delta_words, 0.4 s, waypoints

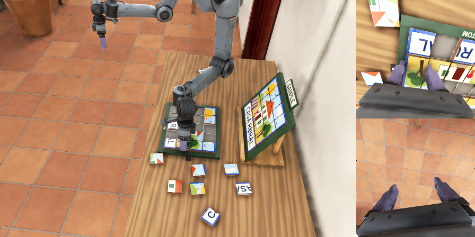R -414 932 1566, 0 100 0, 24 0 -97, 94. L 56 998 853, 0 100 0, 10 0 100, 54. Base. Camera 1873, 2 71 71, 100 -3 0

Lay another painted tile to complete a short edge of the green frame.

R right 0 L right 0 tipaway 0 open 13 B500500499
